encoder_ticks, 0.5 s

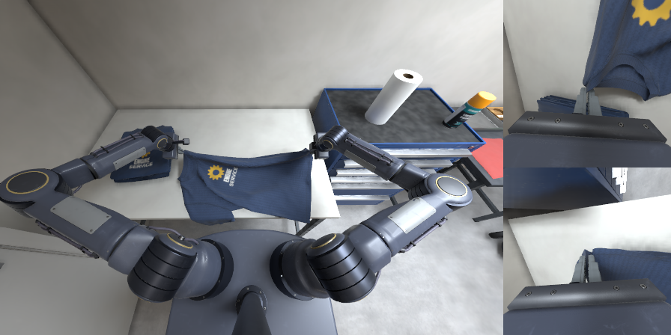R joints 59 67 73 100 -103 63 -47, 562 -305 928, 43 0 -90, -90 0 -43, 5. L joints -120 -57 -117 96 -91 50 -55, 562 356 928, 43 -1 -90, -90 0 -43, 3. Torso joints 588. Base. Head 0 57. Camera 43 0 1588, 54 0 -84, 0 -100 0
2717,2812,2880,3187,877,2766,1516,5,685,1395,719,3146,1012,2619,1421,3,588,0,0,2048,2048,2699

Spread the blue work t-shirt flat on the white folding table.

2672,2899,2830,3082,774,2683,1509,0,628,1298,665,3044,907,2548,1442,5,588,0,0,2048,2048,2699
